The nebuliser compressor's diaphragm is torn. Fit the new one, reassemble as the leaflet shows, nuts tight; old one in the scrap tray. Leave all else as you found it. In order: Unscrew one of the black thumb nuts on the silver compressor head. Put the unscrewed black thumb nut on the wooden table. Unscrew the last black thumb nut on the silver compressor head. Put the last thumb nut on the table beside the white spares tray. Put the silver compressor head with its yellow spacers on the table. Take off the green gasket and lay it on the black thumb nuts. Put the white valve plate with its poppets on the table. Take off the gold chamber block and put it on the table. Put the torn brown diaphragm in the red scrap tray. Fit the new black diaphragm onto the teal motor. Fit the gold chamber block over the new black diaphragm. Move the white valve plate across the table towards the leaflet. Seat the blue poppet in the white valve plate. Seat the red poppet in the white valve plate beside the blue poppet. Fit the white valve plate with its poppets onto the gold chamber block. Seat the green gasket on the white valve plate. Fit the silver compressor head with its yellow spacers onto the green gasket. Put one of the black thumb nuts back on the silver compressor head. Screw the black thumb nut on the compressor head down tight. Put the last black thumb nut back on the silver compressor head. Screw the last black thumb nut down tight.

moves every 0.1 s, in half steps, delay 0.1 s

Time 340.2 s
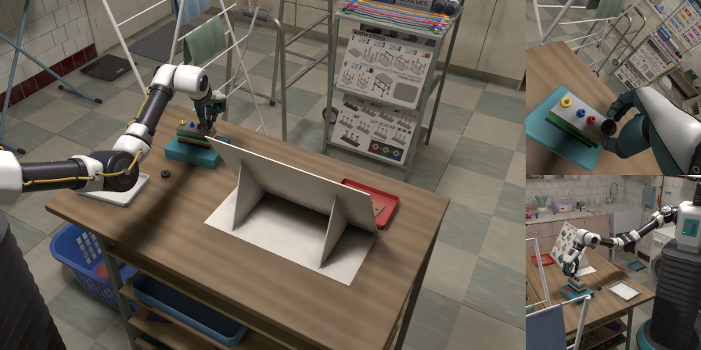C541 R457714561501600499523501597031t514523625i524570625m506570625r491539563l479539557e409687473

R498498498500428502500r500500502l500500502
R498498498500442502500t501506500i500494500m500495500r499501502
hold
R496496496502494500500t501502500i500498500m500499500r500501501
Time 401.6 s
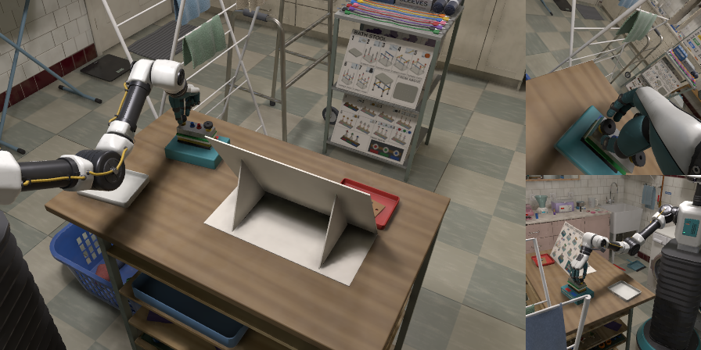C541 R438714568501600499507501600031t515524625i524570625m507570625r490540564l479539558e400691478

R496498498500422502500
R496498498500440502500t500506500i500496500m500495500r500500501l500500501
R498496496
Ri500496500m500495500
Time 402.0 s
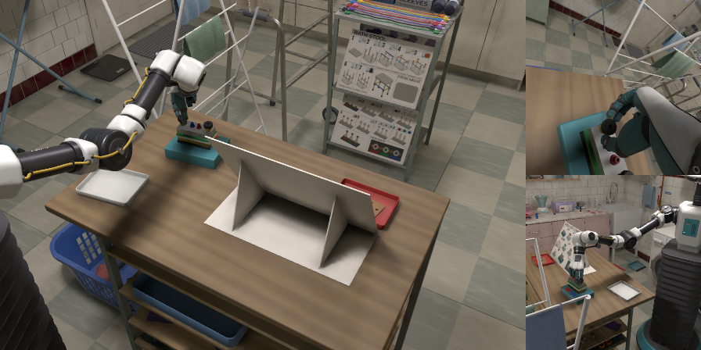C541 R437715569500600499460501592027t515526625i524568625m506568625r490540566l478539559e405679482

R498494496502504500500t500502499i500501500m500500499
R498496496500520500500t500506498i500499500m500499499r500500499l500500499
R498496498500552500500t500511497i499497499m500497498r500500497l501500497
R496496498500578500500t501512497i499495499m500495499
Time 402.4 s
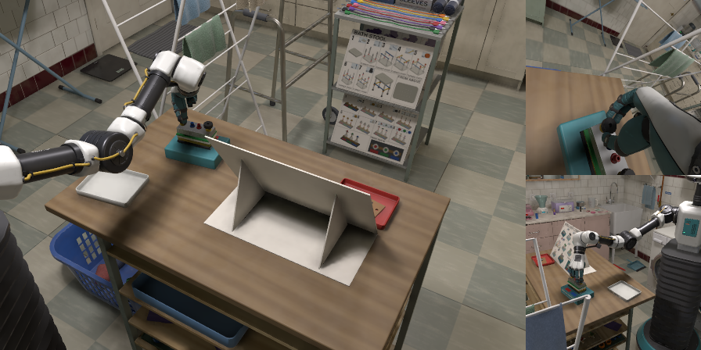C541 R438715568500600499468501595022t515529624i524567625m506565625r490540566l478539559e405680481

R494496498500594500500r500500497l501501497
R494496500500604498500t503511497i499495499r500500497l501501497
R496496500500614498500t503512497i499494499m499496499
R496496500500620498500t504512497r500500497l500500498
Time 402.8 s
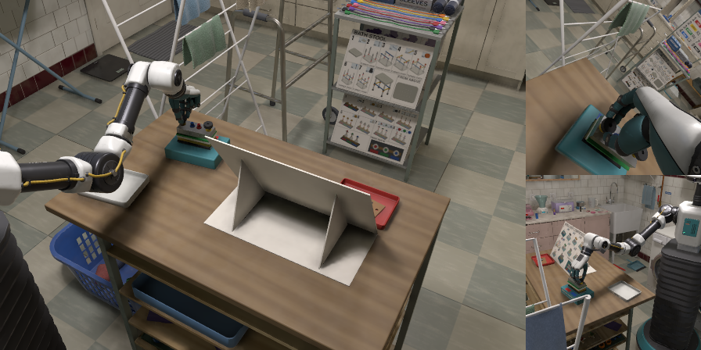C541 R438715568500600499535501594020t514530624i523566625m506563624r490540562l479540555e399692478

R496496500500622498500l500500498
R496496502500618498500m500497499r500501497l500500498
R498496502500600496500t503508498i500497499m500498499r500500499
R498494502500558496500t501502500i500499500m500499500r500500501l500500501
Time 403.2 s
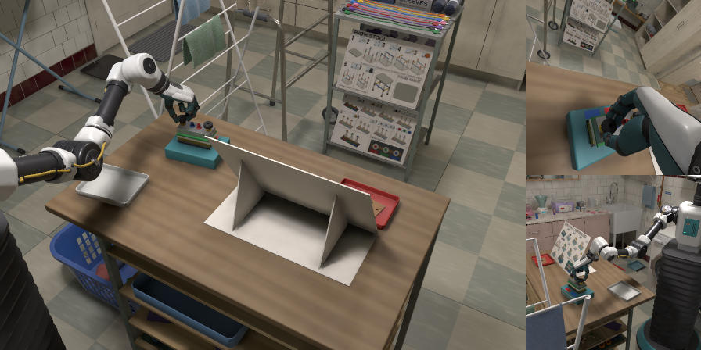C541 R437715568499600500592501538019t513530624i523565625m506563624r490540558l479540553e386690486

R498494500500520498500t501499500i500502500m500502500
R500494500500500500500t501497500i500505500m500504500
R500494498500482500500t502497500i500506500m500505500
R498492498500446500500i500503500
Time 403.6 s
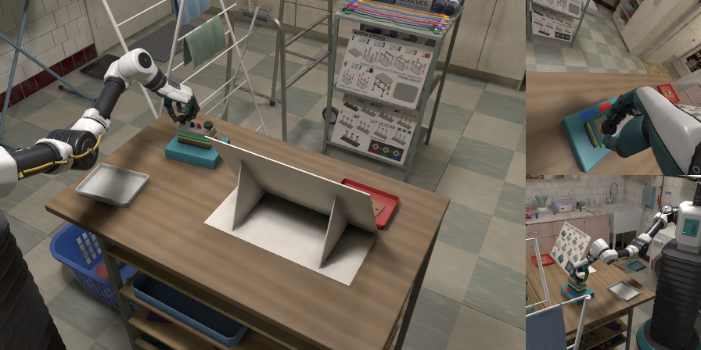C541 R437715568500600500597500524026t512526624i523568625m506565624r490540560l479540554e383685490

R498492496500412500500t501499500
R498492496500390500500m500501500r500500501l501500501
R498494496500380500500t501499500m500501500r500500502l500500502
R498496498500380500500t501499500m501502500
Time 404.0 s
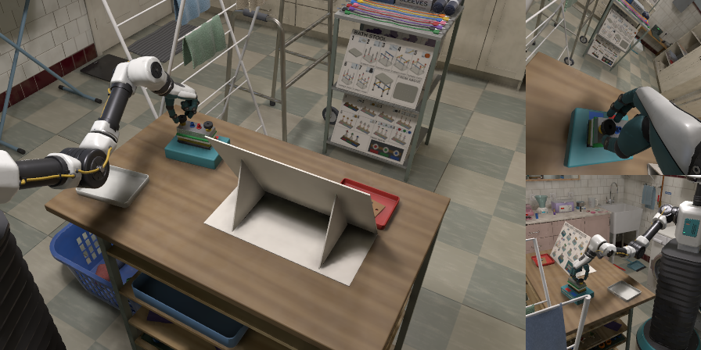C541 R437714568500600499564501577030t514525624i523570625m505568625r490540560l479540554e390693482

R498496498502384502500m501502501r500500502l500500502
R498496500502398502500r500500502
R498496498502412502500r500500502l500500502
R496498498500420502500r500500502
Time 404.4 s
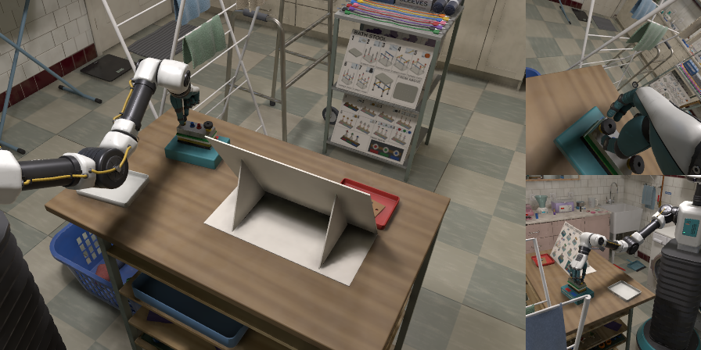C541 R437714568501600499494501600032t514524624i523570625m506571625r490540563l478540557e402689478

R498498496500436502500t500505500i500496500m500494500r500500503l500499503
R498496496500466502500
R498494496502492500500t500505500i500496500
R496496496500504500500i500499500m500499499l501500500
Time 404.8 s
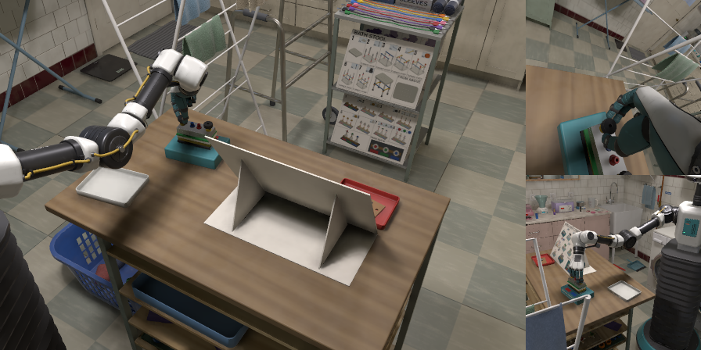C541 R438715568500600499459501591024t515527624i523566625m506565626r490540566l478539560e405677483

R496496496500518500500t501506498i500498499m500498498r500500498l501500498
R496496498500548500500t501511497i500495499m500495498r500500497l501500497
R498496498500576500500t502511497r500500497
R496496498500594500500t502511497i499495499m499494499r500500497l501500497
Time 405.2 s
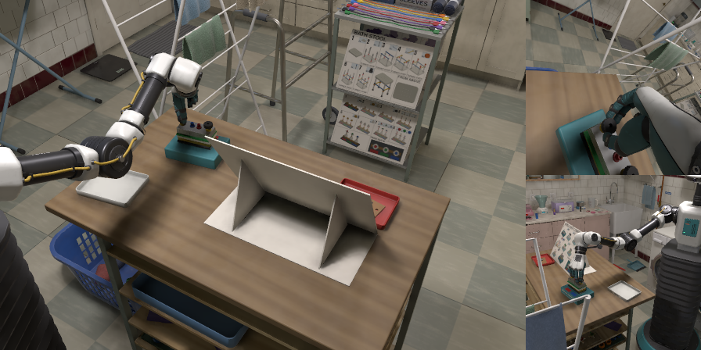C541 R438715568500600499480501598020t514529624i524565625m507564624r490540564l479539558e405683480

R496496498500604498500t503512497i499494498r500500497
R496496500500610498500r500500497l500500498
R496496500500616498500r500500497l500500498
R496496500500618498500i499495499r500500497l500500498
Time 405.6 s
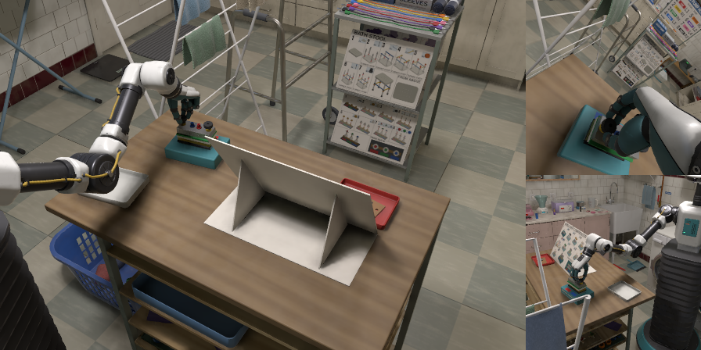C541 R437715568499600499551501586019t514529624i524564625m506562625r491540561l479539555e396693478

R498496500500616498500
R498496500500606498500t503509498i499496499m500497499
R498494500500568496500t501503500i500499500m500499500r500500501
Rt500499500i500501500m500501500l500500501
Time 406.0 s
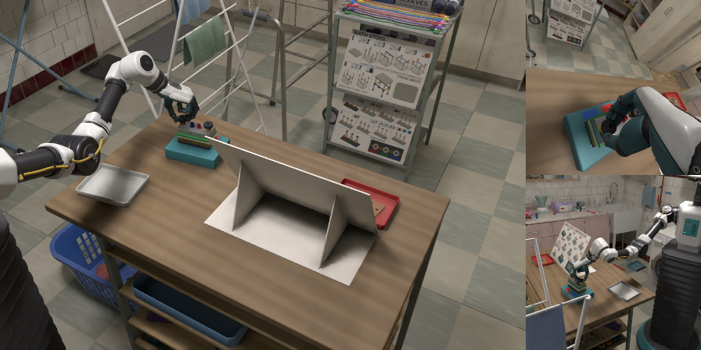C541 R437715568499600500596501527020t513529624i524564625m505562625r491539558l479539553e384687488

R500494500500500498500t501497500i500504500m500503500
R498494498500488500500t501497500i500505500m500505500
R498492498500454500500i500502500
R498492498500418500500
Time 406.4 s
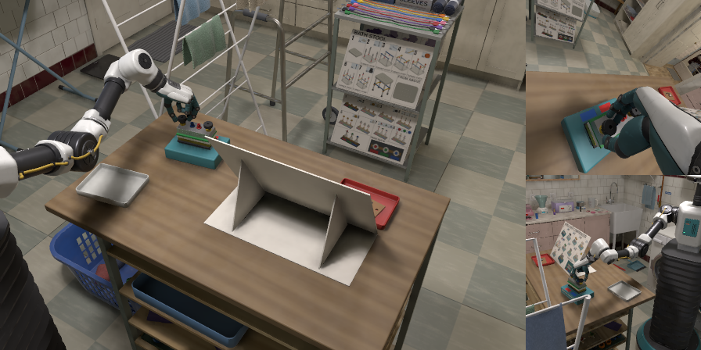C541 R437714568500600500596500529027t513525624i524568625m505566625r491539560l479539554e383685489

R500494496500392500500t501499500i500501500m500503500r500500502l500500502
R500494496500380500500r500501504l500499502
R498494496500378500500t501499500m501502500l500500502
R496496498500382502500t501499500r499501503l500500502
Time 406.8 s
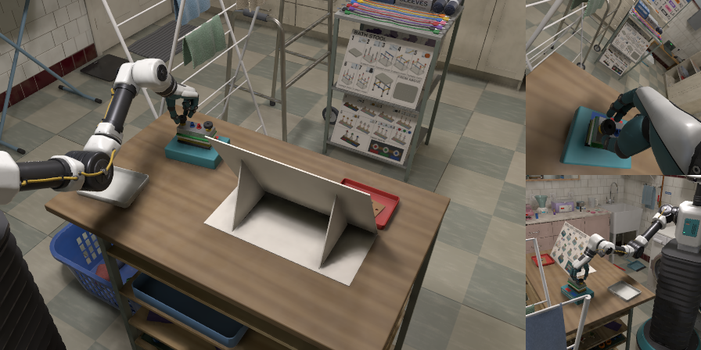C541 R437714568501600499550500586030t514524624i524569625m506570625r491540562l479539556e392693480

R496496498500394502500i500501500r499500502
R498496500502410502500r500500502l500500502
R498498498502422502500r500500502
R498498498502432502500t500505500i500496500m500495500l501500502
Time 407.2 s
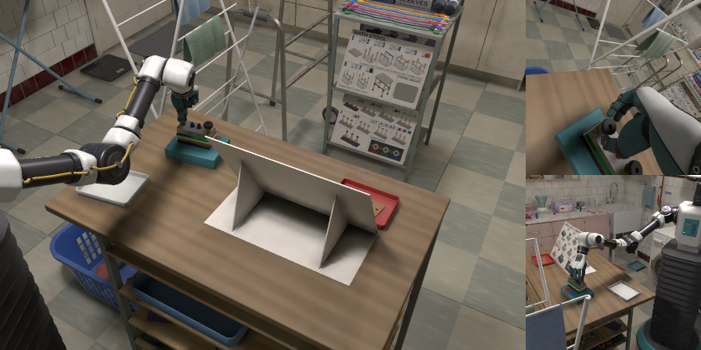C541 R437715568501600499483501598032t515524624i524570625m506570625r490540565l478539558e403686479

R498496496i500496500
Rt500505500m500495500l500500501
R496496496500502500500t500501500i500501500m499500500
Rt501504499i500499500m500499500r500500499l500500499
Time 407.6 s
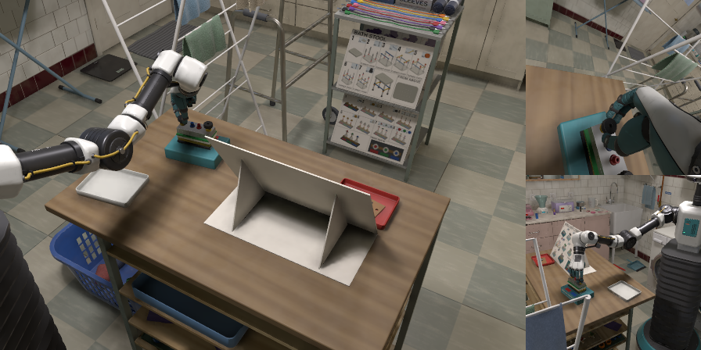C541 R437715568500600500460500592023t515528625i524567625m506565625r490540566l479539560e406678482

Rt501509497i499497499m500497498r500500497l501501498
Rt501512497i499495499m500495498l501501497
Rt501511497r500500497
R498494498500524500500t501511497i500495499m500496499r500500497l500500498
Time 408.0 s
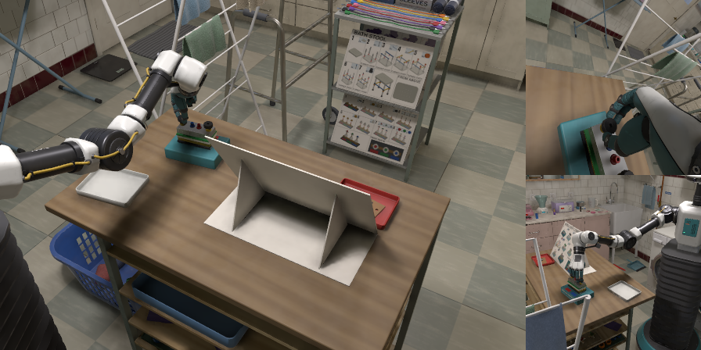C541 R437715568500600500461500592021t515529624i523566625m506564624r490540564l479540557e405678482

R498496498500560500500r500500497l500500498
R496496498500586500500r500500497l500500498
R496496498500600498500r500500497l501501498
R496496498500608498500t503511497l500501498
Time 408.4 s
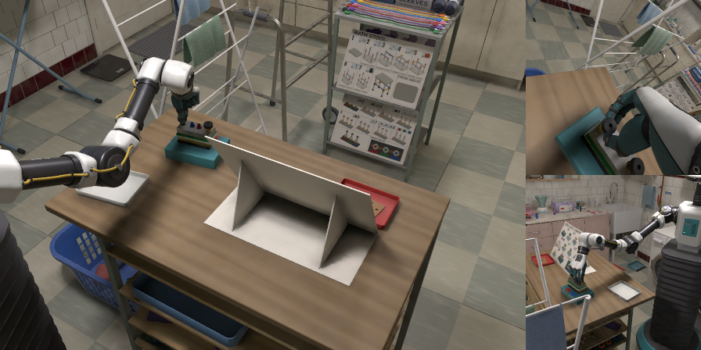C541 R437715568500600499503501600020t514530624i524565625m506564624r490540560l479540554e403688478

R496496500500614498500r500501497l500501498
R498496500500618498500
R498496500500618498500
R498496500500616498500t504512497r500501499l500501499
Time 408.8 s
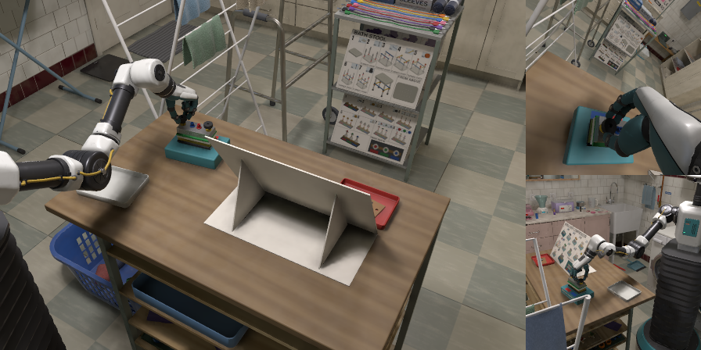C541 R437715568499600500574501568020t514529624i524565625m506564624r490541557l479541552e391693481

R498494500500592498500t502507499i499498500m500498500
R498494500500548496500t500501500i500501500m500499500r500500501l500500501
Rt500498500i500502500m500502500r500499501l500499501
R500494498500498500500t501497500i500504500m500504500
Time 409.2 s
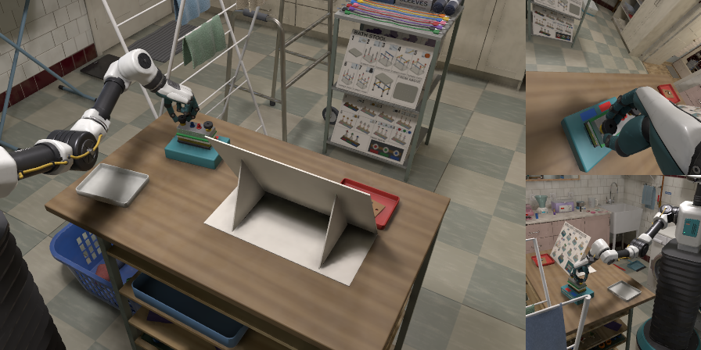C541 R437715568500600500597500523022t512528624i524565625m506564625r490542557l478541552e383685489

R500494498500478500500i500503500
R500492498498440500500
R498492496498406500500
R498492496500386500500t500499500m500501500
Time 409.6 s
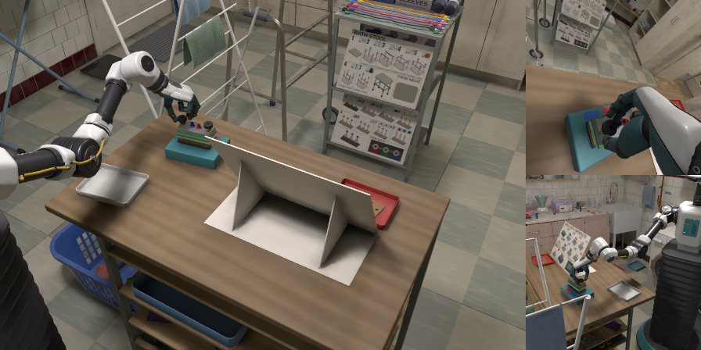C541 R437714569500600499587501549028t513525624i524568625m506568625r490541558l478541552e385688487

R500494496502378500500
R500496496502380502500t501499500i500501500m500501500r500500502l500500502
R498498498500388502500m500501500r500498503
R496496500502402502500t501499500m500501500r500499505l501499505
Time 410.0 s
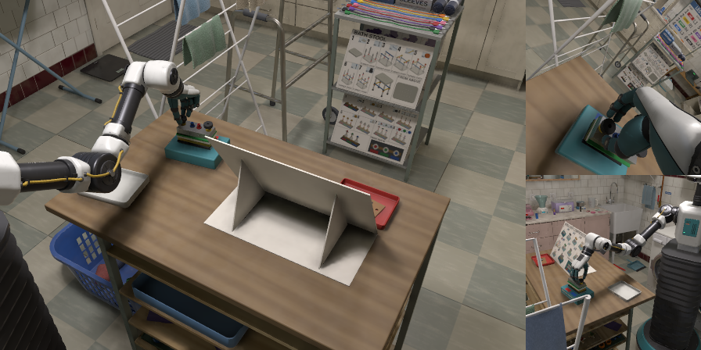C541 R438714568500600499524501597030t514524624i524569625m506569625r490541559l478541553e397692478

R496496498502414502500t501499500i500501500m500501500
R498498496500422502500l501499504
R498498496500442502500t501505500i500497500m500496500r500501503
hold
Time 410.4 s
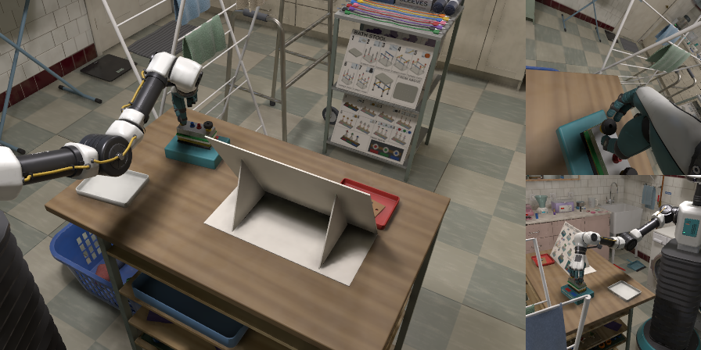C541 R437715568500600499465501594031t515524624i524570625m506570625r490540563l479539558e405682481

Rm500495500l500500501
R498496496500504500500t500499500i500497500
R498496496500524500500t500502500i500501501m500499500
R496496498500556500500t500507498i499499500m500498499r500500499l500500499
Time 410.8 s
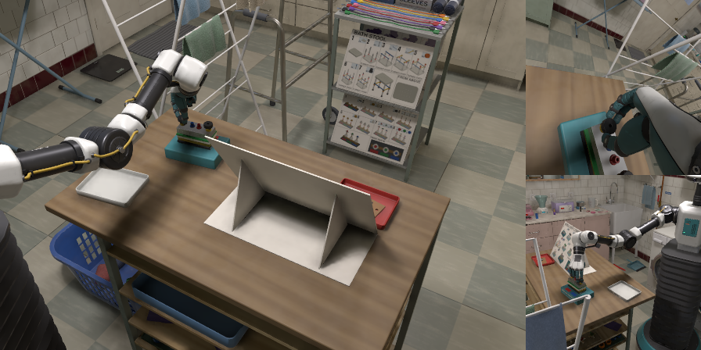C541 R438715568500600499462500592024t515527624i524566625m506565625r490540566l479539560e405678482

R496496498500580498500t501512497i499497499m500496498r500500497l500500497
R496496498500596498500t501512497i499496499l501500497
R496496498502606498500t503512497i500495498m500495498r500500497
R496496500502612500500i500495499r499500497l501501498
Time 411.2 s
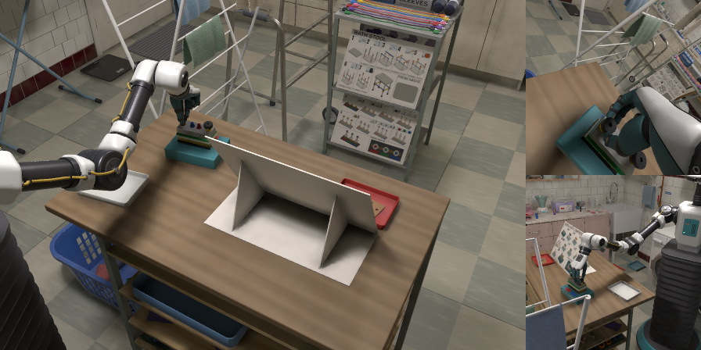C541 R438715568500600499518501598020t514530624i523566625m506564624r491540563l479539557e401690477

R496496502500616500500l500500498
R496496502500618498500i499495499r500500497l500500498
R496496502500616496500m499497499l500500498
R496494502500598496500t502508498i499498499m500498499
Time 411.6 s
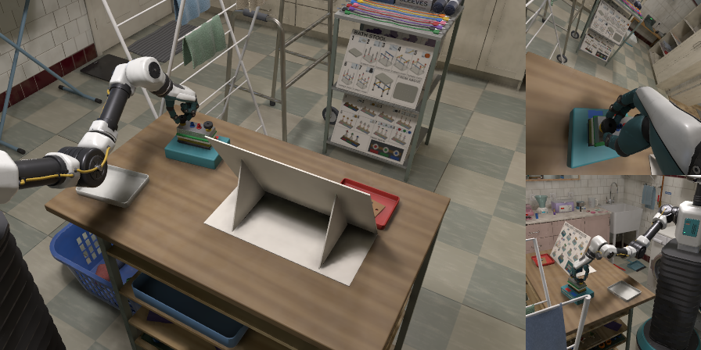C541 R437715568499600500584501554019t513529624i524565625m506563624r490540560l479540554e388692483

R498492502500556498500t501502500i500499500m500499500r500500501l500500501
Rt501499500i501502500m501502500
R500494500500500500500t502497500i501504500m500503500
R498494498500484500500t502498500m500504500
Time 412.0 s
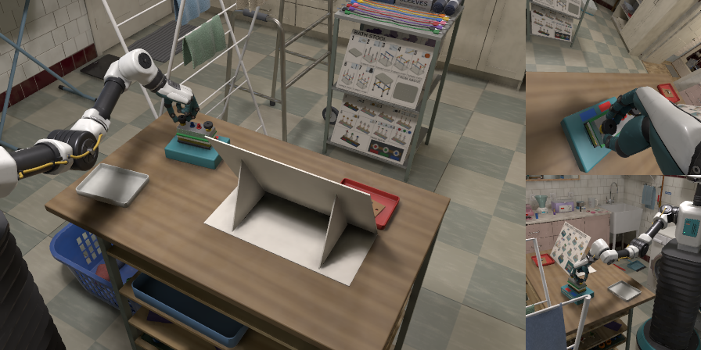C541 R437715568500600500597500523023t512527624i524566625m507564624r490540560l478540555e383685489

R498492498500446500500
R498490496500412500500
R500492496500390500500
R500494496500378500500t500499500m500501500r500500502l500500501
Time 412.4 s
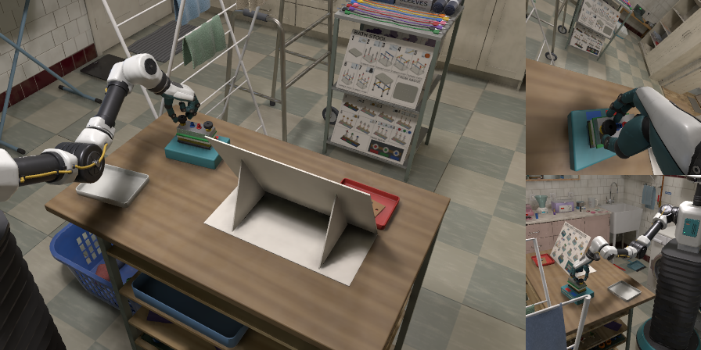C541 R437714568500600500579501561028t514525624i524569625m506567624r490540560l478540555e387691485

R498496498500378500500t501498500i499501501m500502501l501499502
R496496498502384500500l501499503
R496496500502398502500r500500502
R498498498502414502500m500501500l500500502
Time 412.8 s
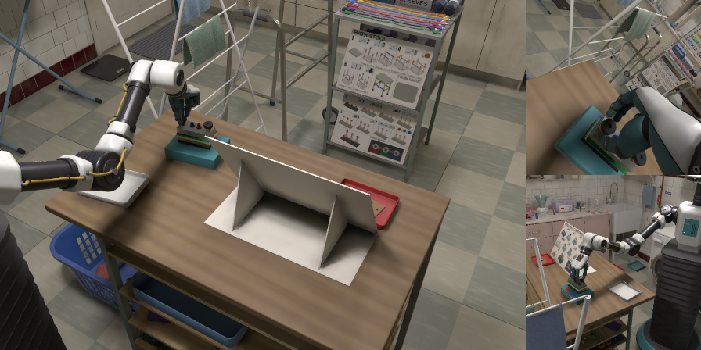C541 R437714568501600499509501600031t514524624i524570626m506569625r490540562l479539557e400691478

R498496498502422502500r500500502
R498498496500436502500t500505500i500494500m500495500r500500503l500500502
R498496496500464502500m500495500l500500501
R496496496500490500500m500495500
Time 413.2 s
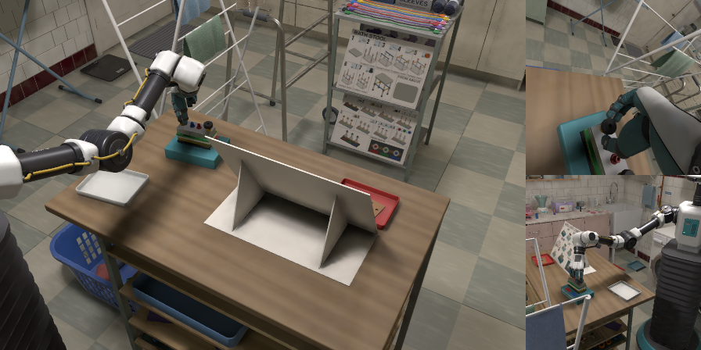C541 R437715568500600499460501592026t515526624i523567626m506567625r491540565l479539559e405679482

R496496496500504500500t501502500m500499500
R498496496500518500500t501506499i500496499m500498499r499500498l500501499
R498496496500548500500t501511497i499494498m500496498r500500497l501500497
R498496498500576500500t501512497i499493498m500495498r500500497l501500497
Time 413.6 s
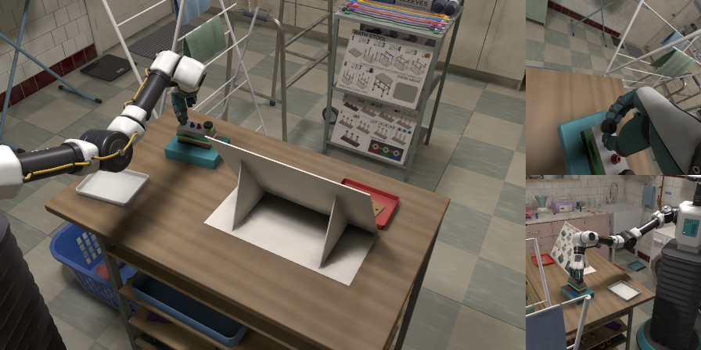C541 R438715568500600499467501594022t515528624i524565626m506565625r490540565l479539559e405679482

R496496498502594498500t502512497i499492498m500494498r500500497l501500497
R496496498500604498500i499492498r500500497l501500497
R496496500500610498500r500500497
R498496500500618500500r500500497l500500498
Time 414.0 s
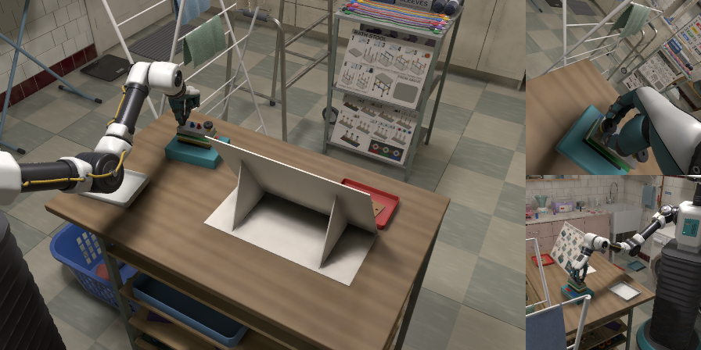C541 R437715568500600499533501594020t514529624i524564626m507563625r490540561l479539555e399692477

R498496500500620498500t503511497i499494498m499496499r500500497l500500498
R498496500500616498500t503509498m499498500
R498496500500604498500t503506499i499497499m500499500
R498494498500566498500t501502500i500499500r500500501
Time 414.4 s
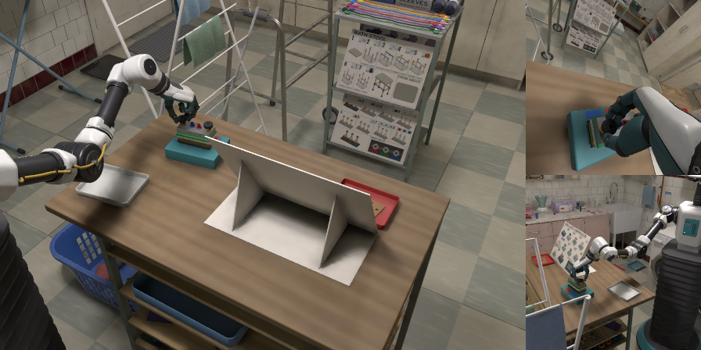C541 R437715568499600500591501541020t513528624i524563625m506563625r491540558l479539553e386690485

R498494498498524498500t500499500i500502501m501501500l500500501
R500494498498500498500t500498499i500504500m500503499
R498494498498488500500t500496500i500506500m500505500
R498494498500456500500t501496500i500506500m500505500r500500503l500500502
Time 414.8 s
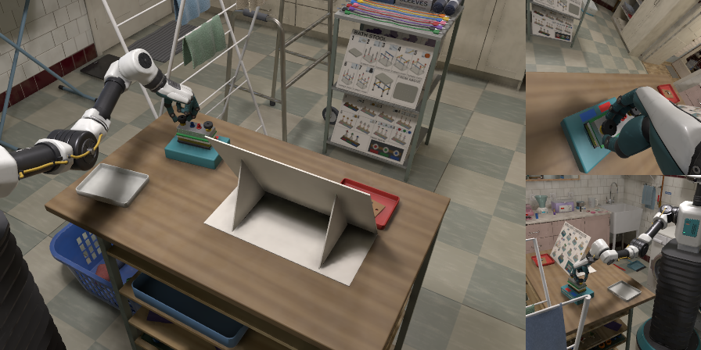C541 R437715568500600500597500524025t513525624i524566626m507565624r491540559l479539554e383685490

R498492496500418500500t502498500m500504501
R498494494500390500500l500501504
R498492496500380500500r500500502l500500503
R498494498500380502500r500500502l500500503
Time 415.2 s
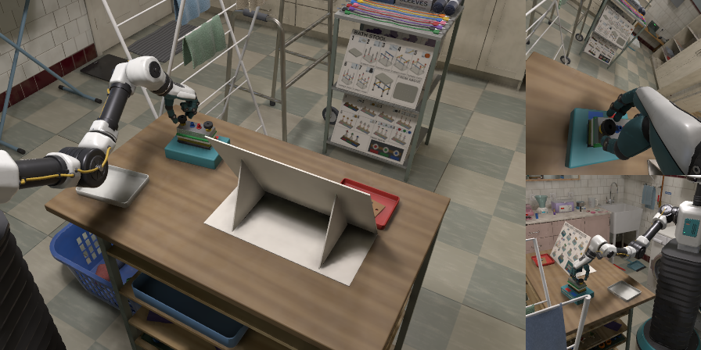C541 R437714568500600499567500574032t515523624i524571626m507570625r491540562l479540557e389692482

R498496500500384502500
R498498498502394502500r499500502
R498498498502408502500l500500501
R496498498502420502500
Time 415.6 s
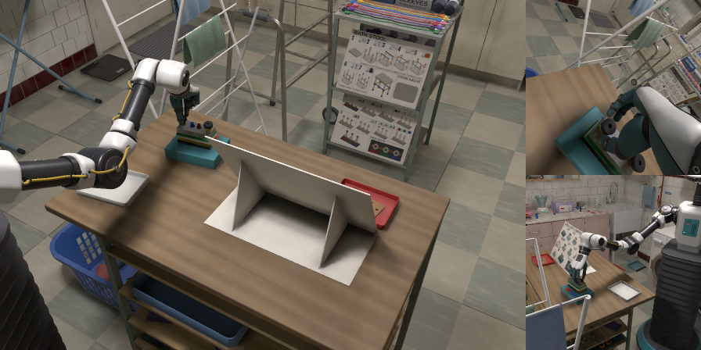C541 R437715568501600499496501600032t515523624i524571626m506570625r490539565l478539559e401689478

R496496498502432502500t500504501i500494500m500495500r500501501
R498496496502462502500
R498494496500490502500t500505500i500495500m500495500
R496496496500502500500i499497499m500498499
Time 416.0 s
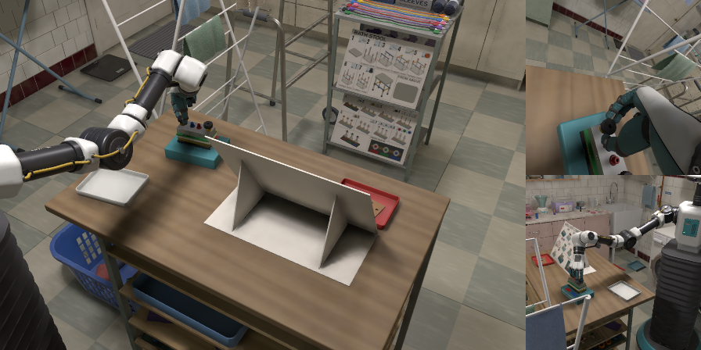C541 R437715569500600500460500592025t515526625i524566626m506566625r490540566l478539560e405678482

Rt501507498i499495499m500497499r500500499l501500499
Rt501512497i499493498m500495498r500500497l501500497
Rt501513496i499493498m500494498
Ri499493498r500500497l501500497
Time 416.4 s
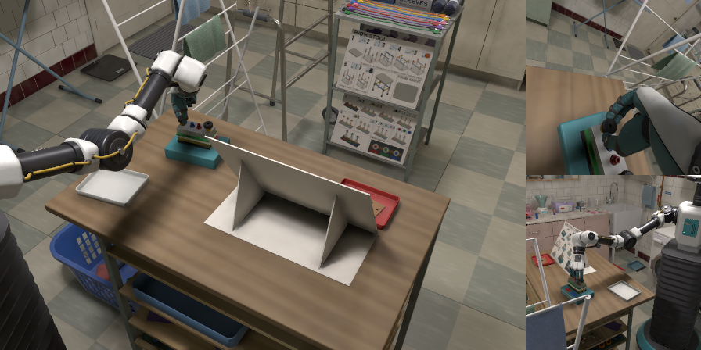C541 R437715568500600500461500592021t515528624i524564625m507564625r490540564l479539558e405679482

Rr500500497l501500498
Rl500500498
R496494496r500500497l500500498
hold
Rr500501497l500501498
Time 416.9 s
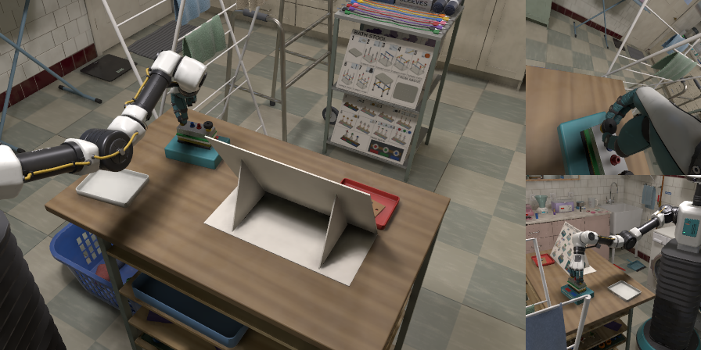C541 R437715568500600500461500592020t515529624i524564625m507563625r490540560l479540554e405679482

hold
hold
R496496496500536500500r500501499l500501498
R496496496500572500500
R496496496500592500500
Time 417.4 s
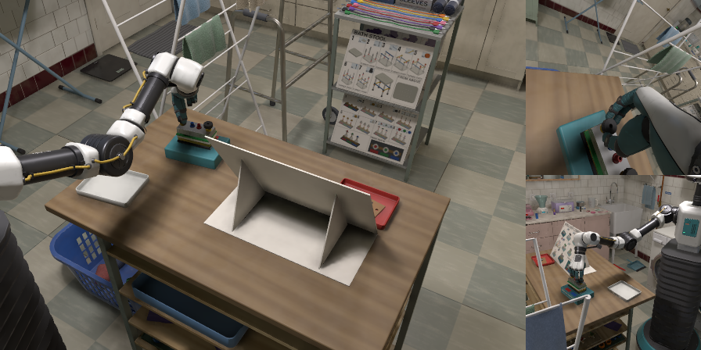C541 R437715568500600500476500597020t514529624i524563625m507563625r490541557l478541552e405682480

R498496498500600500500t503512497r499501499
R496496498500608498500
R496496498498618498500
R498496498498622498500
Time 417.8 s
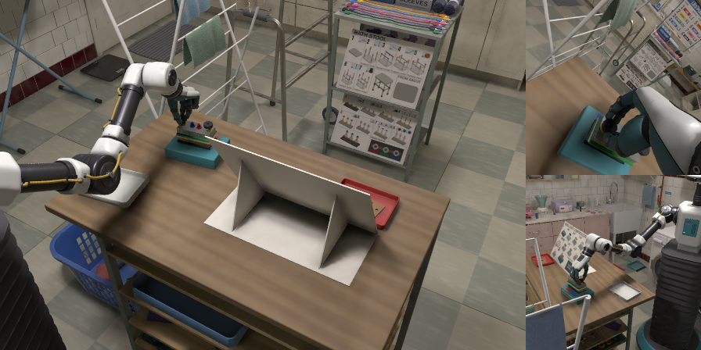C541 R437715568500600500546500589020t513529624i524564625m507564625r490542556l478541551e397693478

R498496498498620498500
R498496498500612498500t504510498i499494499r500501499
R498494498500576496500t501504499i500498499m500498499r500501500
Rt500499500i500501500m500501500r500499500
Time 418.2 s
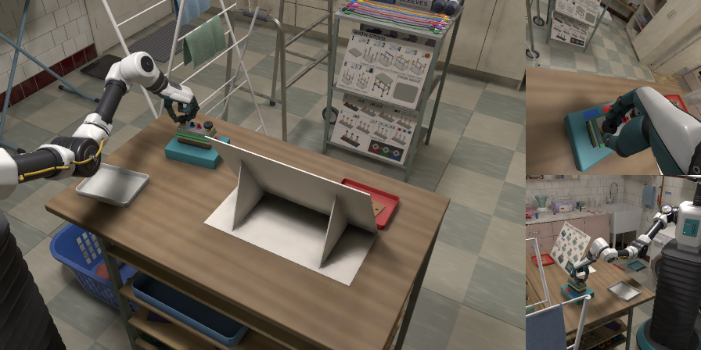C541 R437715568499600501596501529020t514528624i524563625m507564625r490543556l478541551e384688487

R498494498498504498500t500498500i500503500m500503500r500499500
R498494496498492500500t500496500i500505500m500505500
R498492498500460500500
R498492498500422500500t501498500i500504500m500503500r500499502l500499501
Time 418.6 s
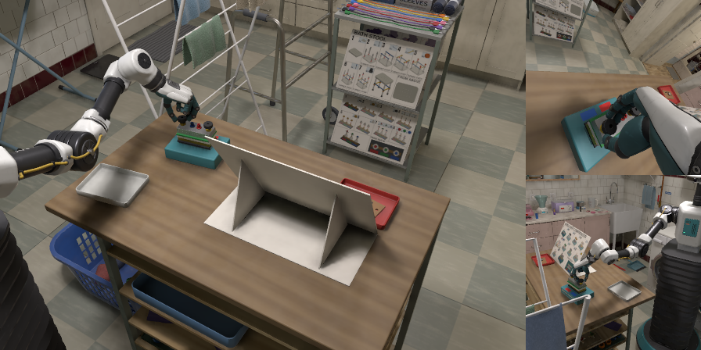C541 R437715568500600500596500527027t513525624i524567625m507568625r490542556l478541551e383685489

R500494496500392500500r500499504l501498505
R500494496500378502500l500499504
R498496496500378502500t501499500r500500506l500499503
R498496498502384500500l500500502
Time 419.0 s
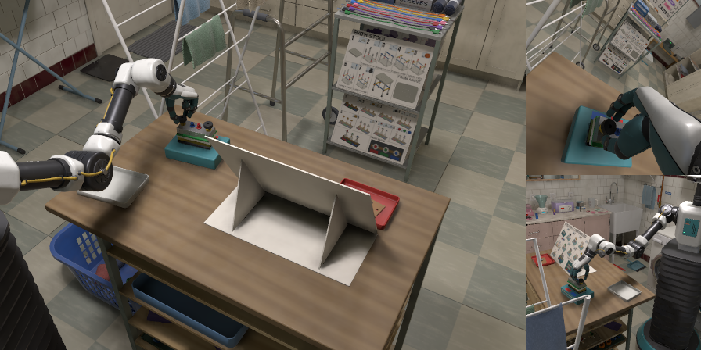C541 R437714568500600499552501586031t514524624i524570625m507570625r490541560l478540555e392693480

R496498498502392500500r500500504
R498496498502406502500l501500502
R498498498500418502500r500500502
R498498498500430502500t500504500i500495500m500496500l501500503
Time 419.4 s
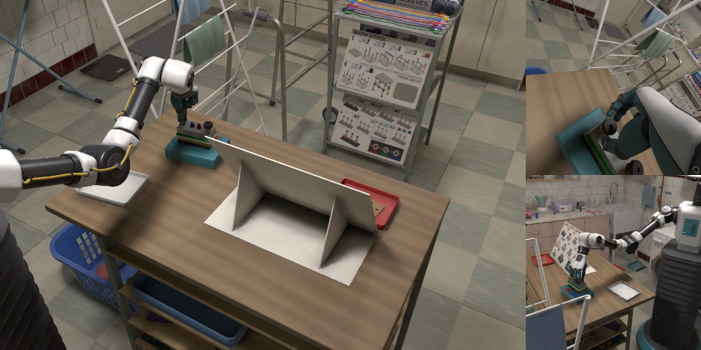C541 R437715568501600499483501599032t515523624i524570625m507570625r490540565l478539557e403687478

R496496496500458502500
R498494496500486502500i500495500m500496500
R498496496500502500500t500503500m500497500
R498496496500514500500t501501500m499500500
